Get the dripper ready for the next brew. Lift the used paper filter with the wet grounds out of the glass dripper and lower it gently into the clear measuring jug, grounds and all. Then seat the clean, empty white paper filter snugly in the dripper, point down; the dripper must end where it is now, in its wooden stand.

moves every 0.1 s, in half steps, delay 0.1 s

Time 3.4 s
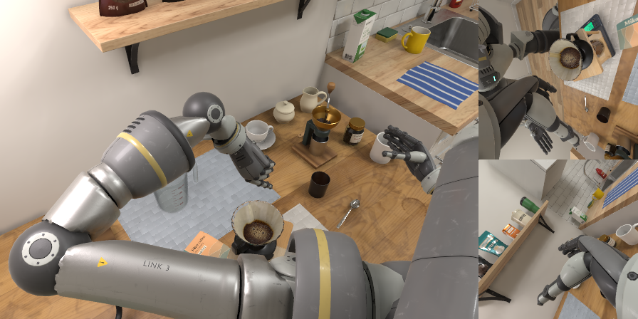C546 R591627390410487542542507591081t513490603i518589604m503590605r489590602l476588586e648689304 L519629370553563556454465582061t513511603i513411604m505463563r492466556l482467550e442600303

L545480480429466441500e498510498
L537472490428464443500e497510496
L527468504426464443500e498512498
L516464513426464445500e500512500
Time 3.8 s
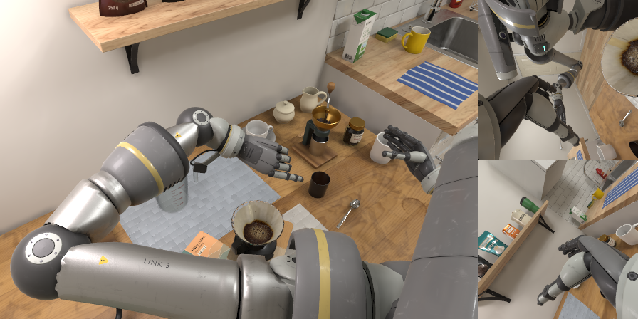C546 R591627390410487542542507591081t513490603i518589604m503590605r489590602l476588586e648689304 L527624368568562539433533566061t513511603i513411604m505463563r492466556l482467550e442602302

L508466523424466448500e500510500
L499470533425466450500e500510498
L490476540425468452500e500508498
L481482546427470453500e497508494
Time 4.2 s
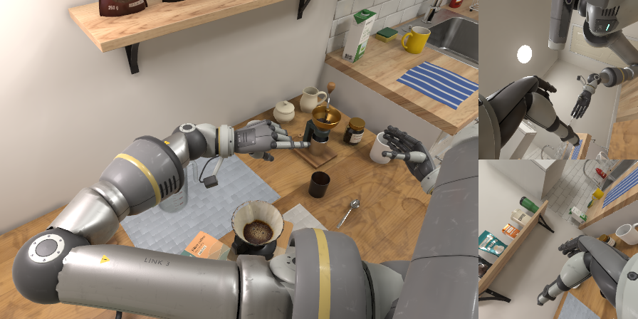C546 R591627390410487542542507591081t513490603i518589604m503590605r489590602l476588586e648689304 L528617374582551525444581516061t513511603i513411604m505463563r492466556l482467550e442604302

L474492549430472455500e497512494
L470498550432474457500
L468506550435476460500
L465512548439476461500
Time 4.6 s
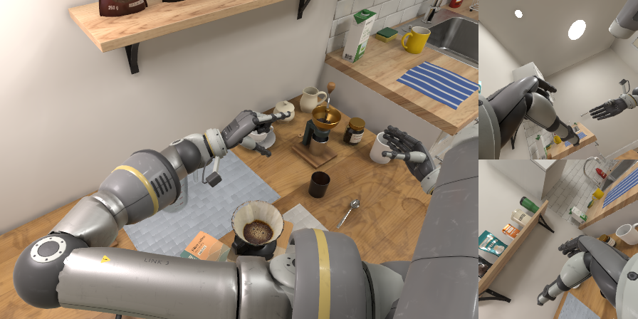C546 R591628391410487542542507591081t513490603i518589604m503590605r489590602l476588586e648689304 L522616384592534520475589462061t513511603i513411604m505463563r492466556l482467550e441606301

L463518545443478463500e500510498
L462524541447480464500e500512498
L463526536452482467500e500508498
L467528532457484471500e500508498
